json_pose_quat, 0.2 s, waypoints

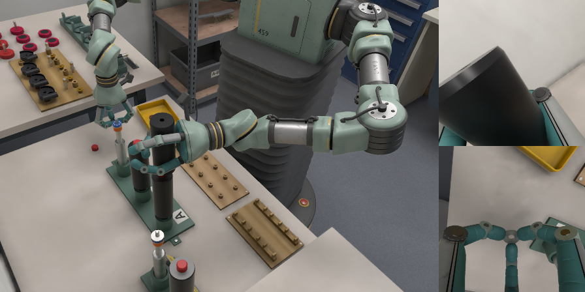R 485 -312 90, 0 0 -100, 41 91 0, 19, tips 0 -18 132, 15 8 133, -15 8 133. L 684 9 321, 83 -56 0, -56 -83 0, 28, tips 0 -14 123, 21 -18 149, -22 -10 147. Base. Camera 1047 434 871, -61 -39 -69, -59 81 7
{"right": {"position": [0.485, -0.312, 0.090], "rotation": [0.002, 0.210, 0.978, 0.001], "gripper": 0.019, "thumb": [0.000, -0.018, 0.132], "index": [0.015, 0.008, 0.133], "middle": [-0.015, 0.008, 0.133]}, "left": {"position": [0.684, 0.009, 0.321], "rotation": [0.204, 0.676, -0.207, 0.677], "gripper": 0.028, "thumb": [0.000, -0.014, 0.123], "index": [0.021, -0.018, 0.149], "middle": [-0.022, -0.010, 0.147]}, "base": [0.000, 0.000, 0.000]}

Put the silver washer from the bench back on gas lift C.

{"right": {"position": [0.499, -0.289, 0.146], "rotation": [0.000, 0.209, 0.978, 0.000], "gripper": 0.004, "thumb": [0.000, -0.015, 0.130], "index": [0.009, 0.005, 0.129], "middle": [-0.009, 0.005, 0.129]}, "left": {"position": [0.684, 0.008, 0.321], "rotation": [0.204, 0.678, -0.207, 0.675], "gripper": 0.032, "thumb": [-0.001, -0.028, 0.110], "index": [0.023, -0.008, 0.148], "middle": [-0.020, 0.003, 0.144]}}
